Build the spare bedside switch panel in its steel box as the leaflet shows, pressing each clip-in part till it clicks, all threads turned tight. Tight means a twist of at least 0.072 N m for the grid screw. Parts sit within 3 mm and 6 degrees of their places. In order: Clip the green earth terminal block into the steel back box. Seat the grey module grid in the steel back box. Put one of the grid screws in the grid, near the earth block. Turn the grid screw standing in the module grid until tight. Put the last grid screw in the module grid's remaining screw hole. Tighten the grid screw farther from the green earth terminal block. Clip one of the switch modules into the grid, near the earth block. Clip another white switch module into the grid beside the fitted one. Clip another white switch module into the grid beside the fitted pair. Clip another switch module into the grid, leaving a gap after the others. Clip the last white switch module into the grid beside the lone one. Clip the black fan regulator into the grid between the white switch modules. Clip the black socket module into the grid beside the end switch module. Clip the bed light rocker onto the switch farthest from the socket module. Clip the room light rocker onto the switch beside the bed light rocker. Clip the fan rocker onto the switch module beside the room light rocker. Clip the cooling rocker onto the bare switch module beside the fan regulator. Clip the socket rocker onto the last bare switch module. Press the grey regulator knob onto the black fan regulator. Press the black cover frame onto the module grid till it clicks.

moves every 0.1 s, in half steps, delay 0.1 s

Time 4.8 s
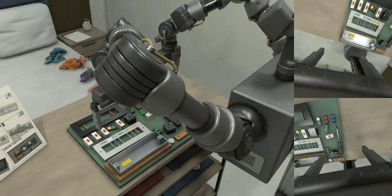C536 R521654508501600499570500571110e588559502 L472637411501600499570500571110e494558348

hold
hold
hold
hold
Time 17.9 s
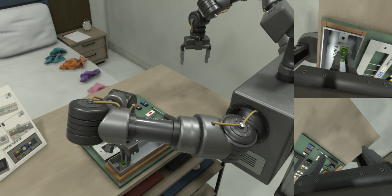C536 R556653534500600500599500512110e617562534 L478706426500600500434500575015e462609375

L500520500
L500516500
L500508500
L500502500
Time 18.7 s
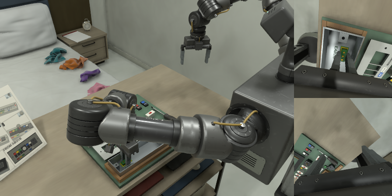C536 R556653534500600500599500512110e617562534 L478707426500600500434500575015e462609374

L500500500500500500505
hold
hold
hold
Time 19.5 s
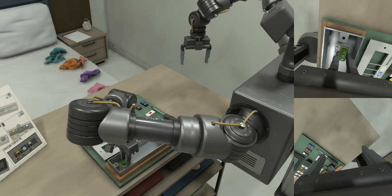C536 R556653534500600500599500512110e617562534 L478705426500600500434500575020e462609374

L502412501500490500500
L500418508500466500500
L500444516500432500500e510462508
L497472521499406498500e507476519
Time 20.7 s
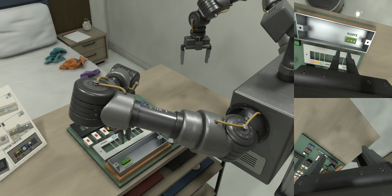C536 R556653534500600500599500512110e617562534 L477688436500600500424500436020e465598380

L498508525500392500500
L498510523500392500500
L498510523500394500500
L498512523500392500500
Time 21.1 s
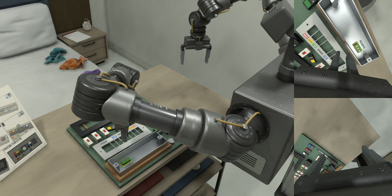C536 R556653534500600500599500512110e617562534 L477690442500600500498500400020e465598385

L498510525500392500500e501510527
L500510525500392500500
L501510527500392500500
L500512525500392500500e505500528
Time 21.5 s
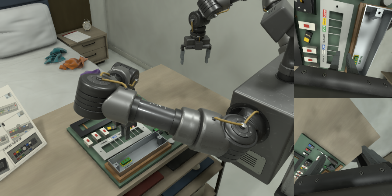C536 R556653534500600500599500512110e617562534 L476692447500600500567500426020e465601390

L498512525500392500500e508494529
L498512523500392500500e505504526
L498512525500394500500e500520523
L498512523500396500500e499522521
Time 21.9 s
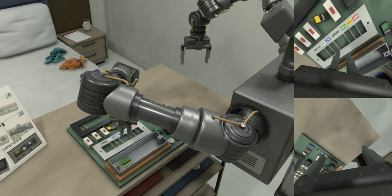C536 R556653534500600500599500512110e617562534 L476694451500600500599500483020e466602396

L498512523500398500500e502518522
L499510519500412500500
L500506515500434500500
L500504508500460500500
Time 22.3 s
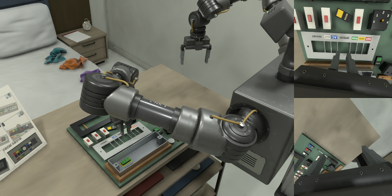C536 R556653534500600500599500512110e617562534 L476697456500600500584500555020e466606400

L499502504500482500500
hold
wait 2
L502500499500500500537
hold
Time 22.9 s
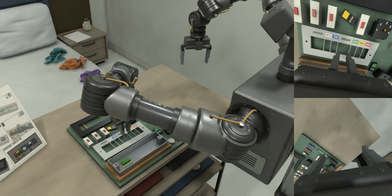C536 R556653534500600500599500512110e617562534 L476697457500600500576500565020e466607401

hold
hold
hold
hold
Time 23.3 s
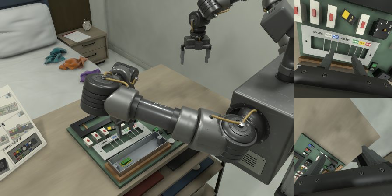C536 R556653534500600500599500512110e617562534 L476697457500600500576500565057e466607401

L498510501
L495532505
L493548506
L495550505
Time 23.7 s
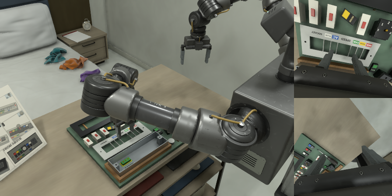C536 R556653534500600500599500512110e617562534 L475700457500600500576500565057e466609402

L498536501
L500518500
hold
hold
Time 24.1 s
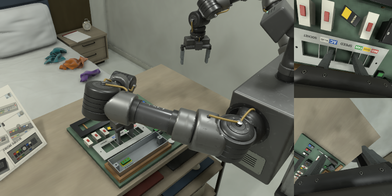C536 R556653534500600500599500512110e617562534 L475707458500600500576500565057e465614403

hold
L500500500500500500460
L500500500500500500460
L500500500500500500460
hold
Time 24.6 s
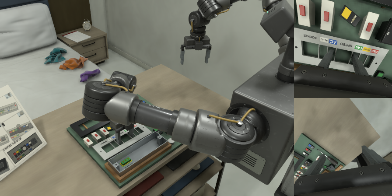C536 R556653534500600500599500512110e617562534 L475707458500600500576500565050e465614403

L500500500500500500490
L502500499500500500490
L502496499500500500490
L500476500
L500448500500502500500
L501414496500514500500e509428487
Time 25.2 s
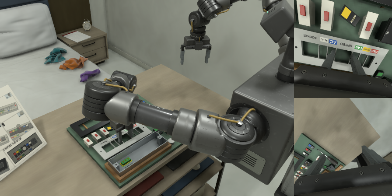C536 R556653534500600500599500512110e617562534 L475707458500600500576500565046e465613403

L506398490500530500500e516404481
L512408482500560500500e514416476
L516434473500586500500e511442472
L515466469498600501500e505464472
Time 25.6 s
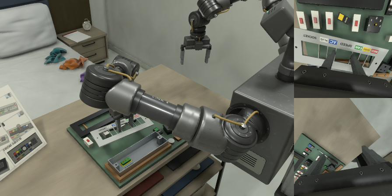C536 R556653534500600500599500512110e617562534 L475690457500600500585500553046e467598399

L514484467498602501500e502478475
L516498469500602500500e500486477
L516504469500604500500e498492478
L516510469500604500500e499494480
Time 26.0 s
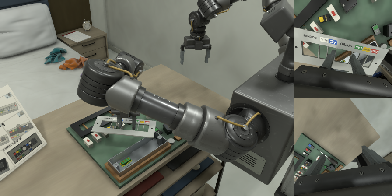C536 R556653534500600500599500512110e617562534 L479684450500600500598500479046e468592394

L516512469500602500500e494504479
L517516471500602500500e493512481
L516518469500602500500e493512481
L516518469500604500500e495508483
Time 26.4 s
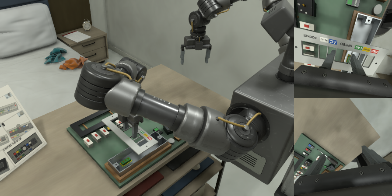C536 R556653534500600500599500512110e617562534 L482686445500600500566500425046e467593390

L516520469500602500500e496508485
L517522471500602500500e496508486
L517522471500602500500
L515522471500598500500
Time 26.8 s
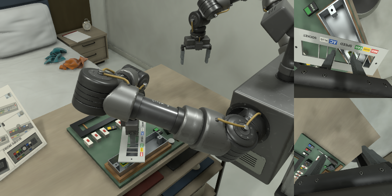C536 R556653534500600500599500512110e617562534 L486690438500600500490500400046e466594386

L513520472500592500500
L511516478500572500500
L508512485500550500500
L504506493500526500500
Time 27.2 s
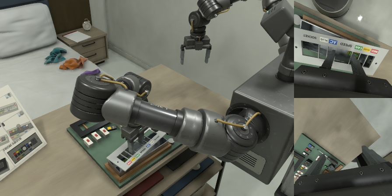C536 R556653534500600500599500512110e617562534 L488694433500600500437500422046e465597383

L503502497500510500500
hold
hold
L500498500500500500500
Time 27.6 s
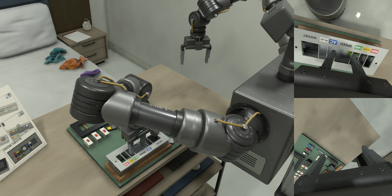C536 R556653534500600500599500512110e617562534 L489696431500600500425500434046e465598383

L500500500
L500504500
L500510500
L500512500
L500512500e500502506
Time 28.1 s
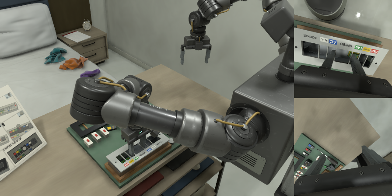C536 R556653534500600500599500512110e617562534 L489696431500600500425500434046e464599383

L500512500
L500508500
hold
L500500500
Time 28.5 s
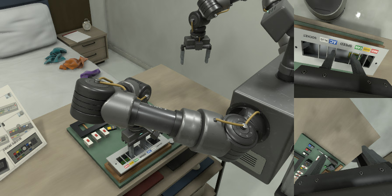C536 R556653534500600500599500512110e617562534 L489699431500600500425500434046e464600384

hold
hold
L500502500500500500511
hold
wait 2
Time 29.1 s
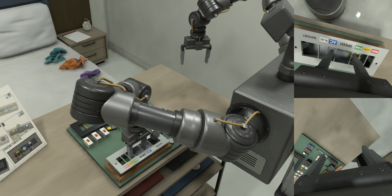C536 R556653534500600500599500512110e617562534 L489699431500600500425500434057e464600384

L502490499
L502472499
L510466506500492500500
L527472516500480500500
L550484532500460500500
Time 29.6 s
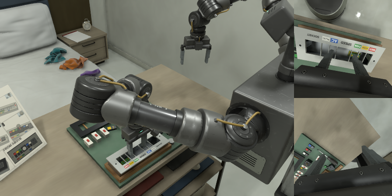C536 R556653534500600500599500512110e617562534 L490695432500600500426500432057e465597384

L575490548500440500500
L592496558499428498500e531484610
L599500562499420498500e545480622
L604502563500416500500e553488627
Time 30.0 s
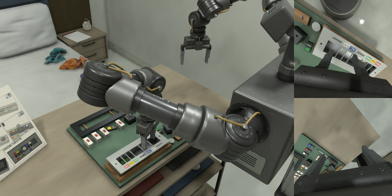C536 R556653534500600500599500512110e617562534 L503693440500600500456500410057e469594399

L604506563500416500500e558498625
L601512562499418498500e562506616
L595516560499422498500
L576520546500438500500
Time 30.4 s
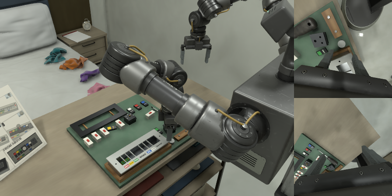C536 R556653534500600500599500512110e617562534 L524694453500600500512500401057e480593424

L552524532502458499500
L527522518502476499500
hold
hold
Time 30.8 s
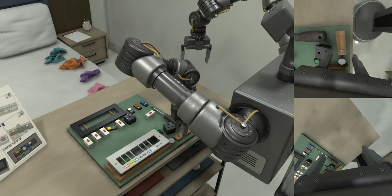C536 R556653534500600500599500512110e617562534 L535698460500600500543500410057e489597438

hold
L502500499500500500500
hold
L500500500
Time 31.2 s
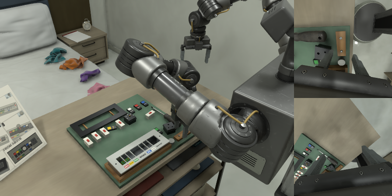C536 R556653534500600500599500512110e617562534 L535699460500600500544500410057e489597438

hold
hold
L500500500500500500460
hold
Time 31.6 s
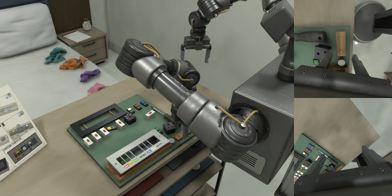C536 R556653534500600500599500512110e617562534 L535699461500600500544500410057e489597438

hold
hold
hold
hold
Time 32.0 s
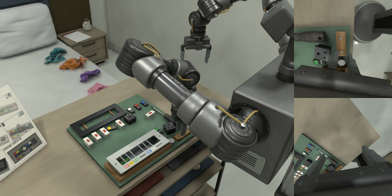C536 R556653534500600500599500512110e617562534 L535699461500600500544500410018e489597438

L498506501
L495520503
L493530504
L495530503
